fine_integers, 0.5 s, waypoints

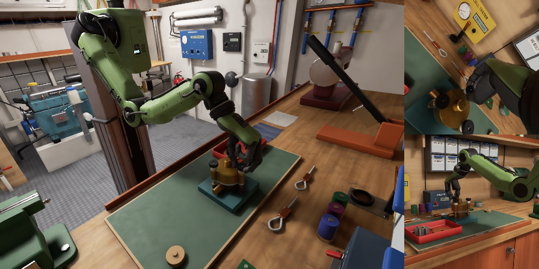R 666 -292 1022, -1 -19 -98, 99 -10 1, 15, tips 13 29 124, 23 59 125, 6 60 125, -10 41 61. Camera 772 -700 1347, -41 77 -48, 90 44 -6
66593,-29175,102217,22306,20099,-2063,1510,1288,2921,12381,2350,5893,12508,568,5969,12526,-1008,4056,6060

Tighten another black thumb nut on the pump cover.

66590,-29439,102276,27279,16220,1111,10,1982,6122,10982,2070,4417,11838,483,4311,11667,-1011,4242,5617
